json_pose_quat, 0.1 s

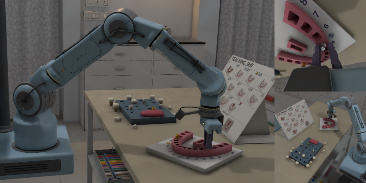R 582 -290 59, -1 -1 -100, -19 -98 1, 20. Base. Camera 41 -1372 494, 26 94 -23, 96 -26 3
{"arm": {"position": [0.582, -0.290, 0.059], "rotation": [0.004, 0.996, -0.094, -0.002], "gripper": 0.020}, "base": [0.000, 0.000, 0.000]}

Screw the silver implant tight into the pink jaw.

{"arm": {"position": [0.578, -0.291, 0.059], "rotation": [0.002, 0.989, 0.149, -0.004]}}
